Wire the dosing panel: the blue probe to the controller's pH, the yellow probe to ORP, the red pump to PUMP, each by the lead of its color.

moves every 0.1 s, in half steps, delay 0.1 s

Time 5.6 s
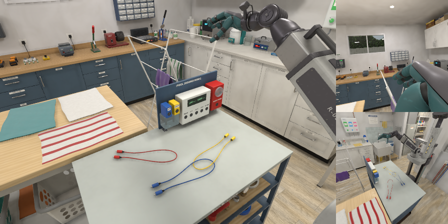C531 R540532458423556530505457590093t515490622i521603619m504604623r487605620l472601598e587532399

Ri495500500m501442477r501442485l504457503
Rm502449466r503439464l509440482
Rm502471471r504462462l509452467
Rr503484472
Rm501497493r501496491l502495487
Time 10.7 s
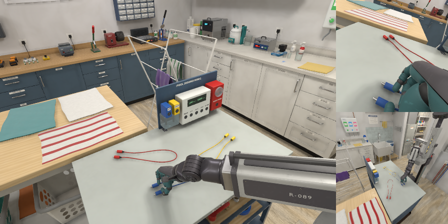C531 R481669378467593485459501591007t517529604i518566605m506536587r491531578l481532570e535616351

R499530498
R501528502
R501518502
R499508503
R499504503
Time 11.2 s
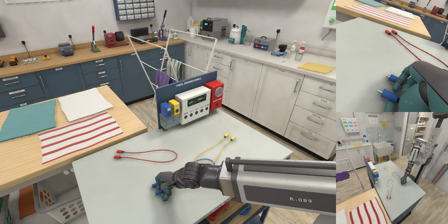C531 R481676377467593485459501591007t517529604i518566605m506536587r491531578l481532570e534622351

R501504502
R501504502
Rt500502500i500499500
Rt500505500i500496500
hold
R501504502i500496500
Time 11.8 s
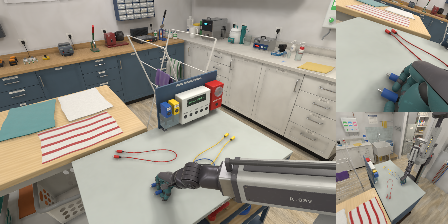C531 R481676377467593485459500591005t518531604i518564604m506536587r491531578l481532570e534623351

Rt500502500i501496500
Ri501496500
R501506504t500502498i501496498m500500499r500500499l501500500
Rt501511494i502489493m500499496r500499496l501500497
R501504502t502519489i504482487m500498496l502499496
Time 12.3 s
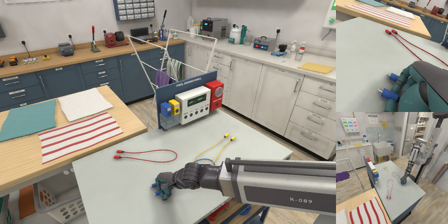C531 R481676377467593485459501591000t518533603i519560604m506536587r491531578l482532570e534623351

Rt502520488i504482486m500498496r500499496
Rt502522487i504480485m500498496r500499496l502500496
R499504503m500498496r500499496l502500496
Rm500499496r500499496l501500496
R499504503500502500500m500499496r500499496l501499496
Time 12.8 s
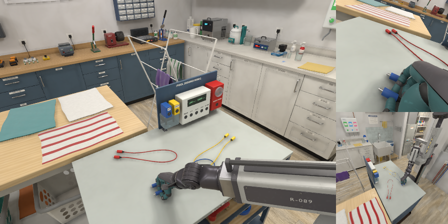C531 R481676377467593485459501591000t519536603i519559603m506533580r491530573l483531564e534623351

Ri504480485m500499496r500499496l500499496
Rm500499496r500499496
R499496503t502521485m501499496r500499496l500500498
R499484503m501500496r500500496
R501470504t502520486i504482487r500500496l501501499
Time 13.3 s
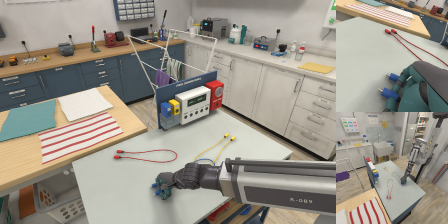C531 R481676377467593485460501591000t518536604i519558603m507532574r492528568l483530558e533622351

R502450503500502500500t502515489i503486491m500500497r500500496l501501498
R504436507498510501500t501511493i502490495m500500497r500500496
R509424521497526499500t501510493l500500499
R515420538496538498500t501512491i502488493l500500501
R523428557497544499500t502514490i501485491
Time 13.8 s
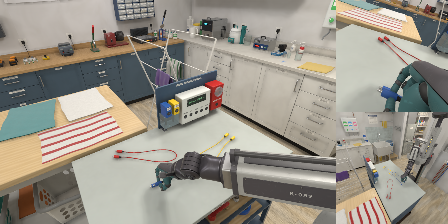C531 R482661379466593487469502595000t518536604i521559604m507532569r492528564l483531555e533611350

R530442574499548498500t503517488i501483489r500501499
R535458585498550497500t503519486i501482487m500500501
R536470591497550499500t503521484i503480485
R537480593497548499500i504480485
R539486594497548499500t503522483
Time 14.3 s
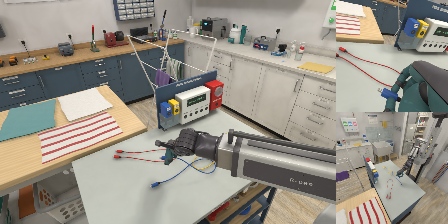C531 R490647399464593500512505599000t518536604i519559604m507532570r492529564l483531556e530598359

R538488597497548499500
R538490597497550499500
R538490597497550499500
R537490596497548499500
R534492598497548499500
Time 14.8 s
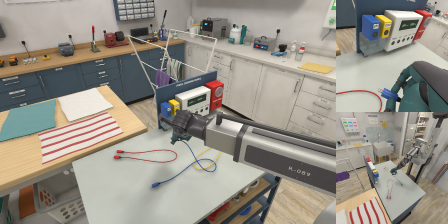C531 R500643424466593512554509584000t518536604i519559604m507532570r492529564l483531556e526594378

R529494598498546501500
R521496594500538500500
R513500585500528500500
R499506568500514500500
R492508549
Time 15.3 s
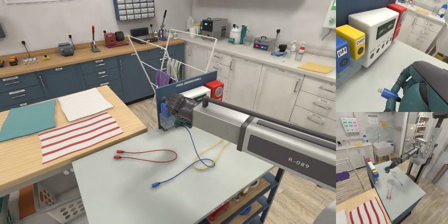C531 R507641449472593522581511558000t518536604i519559604m507532570r492529564l483531556e520593402

R492506524
R498502508t503518486i503484489m500500499
Rt503514490i502488493r500499498l500500499
Rt502510492i501491495
Rr500500498l501500500
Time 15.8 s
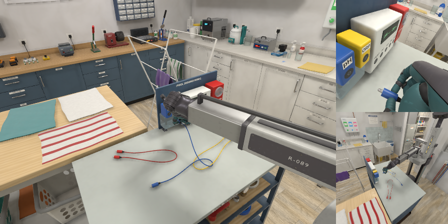C531 R506643456472593523582511556000t518536604i519559604m507532569r492529564l483531556e517594408

Ri502490495r500501500l501500502
R502500503
hold
hold
R501498504
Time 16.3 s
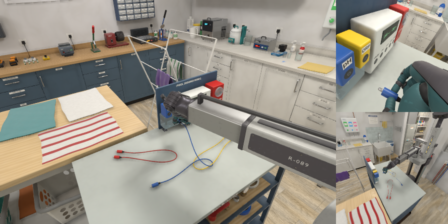C531 R506643456472593523582511557000t519536603i519560605m507532569r492529564l483531556e517594408

R491498516
R481500529
R475500538
R474500541
R478500536
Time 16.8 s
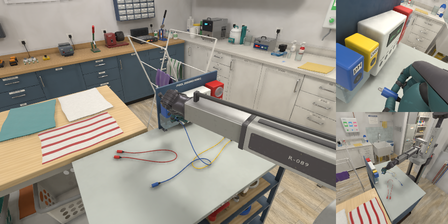C531 R502643461472593523582511556000t519536603i519560605m507532569r492529564l483531556e513594413

R481500529t500509494i502489493m500500501
R487500523
R491500518
R491500516
R493498514
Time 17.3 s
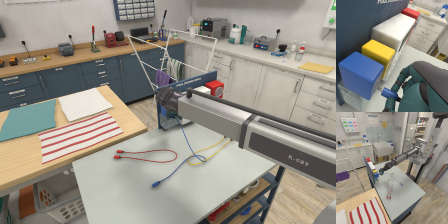C531 R497643468472593523582511556000t519536603i520560604m507532570r492529564l483531556e508594420

Rt501511494i501488493
Rt502513492i502486491
Rt502515490i503484489
Rt502517488i504482488
Rt503520486i505480485
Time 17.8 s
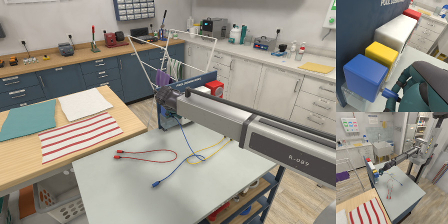C531 R497642470472593523582511556000t518536603i519560604m507532570r492529564l483531556e507594422

R496502508t503521485i505479485
R492502510
R491502511
R489502512
R487502516
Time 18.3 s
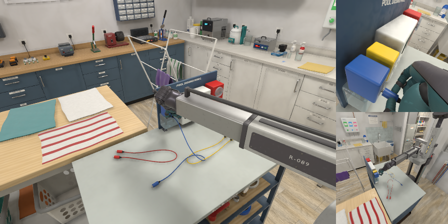C531 R496642470472593523582511556000t518536604i519559604m507532570r492529564l483531556e507594422

R488502518
R494502509
R499502503i505479484
R502502499
R505502497
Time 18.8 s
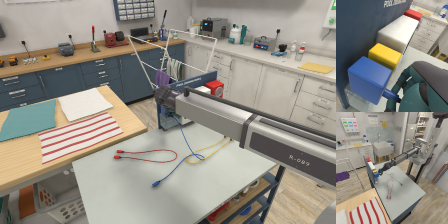C531 R496642471472593523582511556000t517537604i519559604m507532570r492529564l483531556e506594423

hold
hold
hold
Rt500512493i502489493
R501500502t499500500i500501500r500500501l501500500
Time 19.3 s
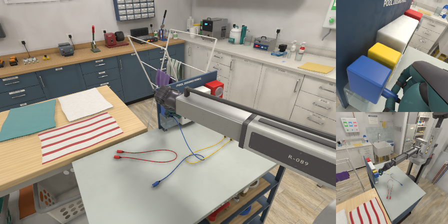C531 R496643471472593523582511557000t519536604i519558604m507532570r492529564l483531556e507594423

Rt500499500r500500501l500500501
R499500503r500500499l499500500
Rt501499500i500499500r500500499l499500500
Rt501498500i500500499l500500499
Rt500495500i499504500m500500501r500500501l501500501
Rt499494500m499501508r499501507l501500505
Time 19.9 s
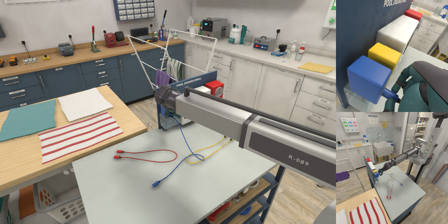C531 R496642471472593523582511557000t519534605i519561604m507532570r493529564l482531556e506593423

Rt499497500i499504501m499502509r499501506l500500509
R507494496i500501501m499502509l500499508
R515488483t500501499m500501504r500500506l499501508
R521480467i500499500m500501503r500500505l500501505
R526474452i499500500m500501503r500501504l500502505
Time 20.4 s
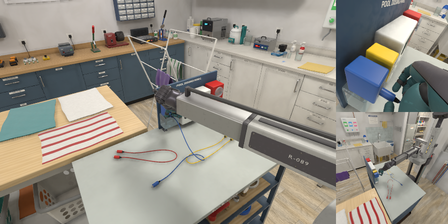C531 R497641469472593523582511557005t518530604i518565605m506534580r492530572l482530565e508592421

R526474435500490500500t500499500i500501500m500501503r500501502
R519480420502472499500t499499500i500501500m500501503r499501502
R510492414501458497500m500501503l500501502
R499504412501448497500m500501503
R489512414502442499500m500501503
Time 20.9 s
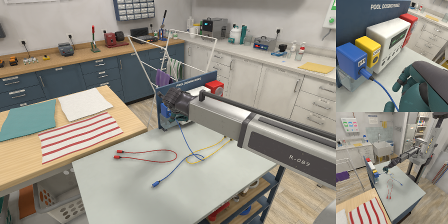C531 R502636450469593518570509571006t517529604i518566605m507535584r491531578l482532569e519588401

R484516417503442501500
R477520419503442501500
R474524421503442501500
R472528422503440501500
R472530422501440502500
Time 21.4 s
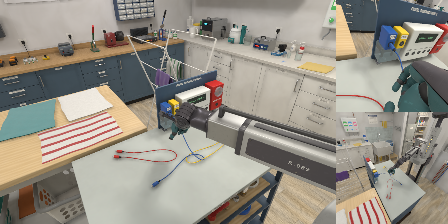C531 R496641426465594503523505597007t517529604i518566605m507536587r491531578l482533570e530593381

R471532423501442502500
R469536424501442502500
R470540429502440503500
R470546433501440504500
R473554441499446503500
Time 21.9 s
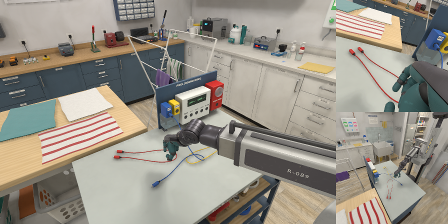C531 R488650404468594487467502595007t517529604i518566605m507536587r491531578l482533570e537602370

R475562454499454503500
R480562470499468503500
R487556487499484503500
R493540497498496501500
hold
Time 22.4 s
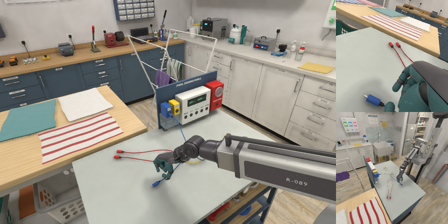C531 R482666392473594477436500577007t517529604i518566605m507536587r491531578l482533570e536615370

hold
hold
R501500502
R497502499
R487510492
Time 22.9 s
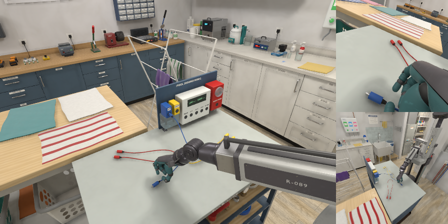C531 R481668391473593477437501577007t517529604i518566605m507536587r491531578l482533570e536616370

R480518484
R481520486498498501500
R486522490
R495522496
R500520500
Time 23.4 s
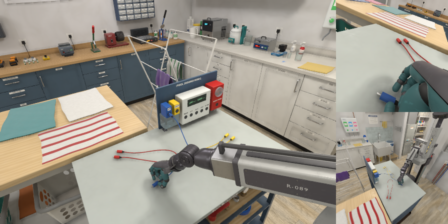C531 R477673388473593476436501577007t517529604i518566605m507536587r491531578l482533570e532620368

R501512502
R501506502
R501504502
R502504503t500502500i500498499
R502504503t500505500i500495499
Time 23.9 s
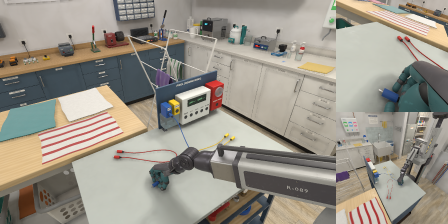C531 R477676388473593476436501577007t517529604i518566605m507536587r491531578l482533570e532623367

hold
Ri500496500
R499502503i501496500
R499504503t500498500i500500501
Rt501507496i502492495m500500498r500499497l501499499
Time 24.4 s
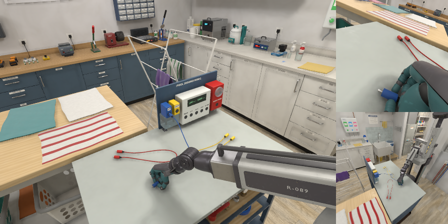C531 R477676388473593476436501577000t517533604i519560604m507536587r491531578l482533570e532623368

Rt502516491i503485489m500498496r501499496l501499496
R501504502t503521488i504481486m500498496r501499496l502499496
Rm500498496r500499496l502500496
R499504503t502522487i504480486m500498496r500499496l502500496
Rm500498496r500499496l501499496
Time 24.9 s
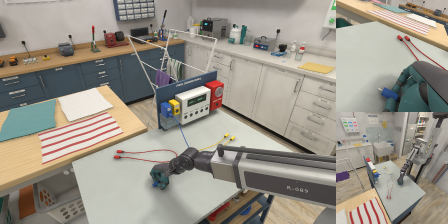C531 R477676388473593476436501577000t519535603i519558602m507534582r492530574l483531565e532623368

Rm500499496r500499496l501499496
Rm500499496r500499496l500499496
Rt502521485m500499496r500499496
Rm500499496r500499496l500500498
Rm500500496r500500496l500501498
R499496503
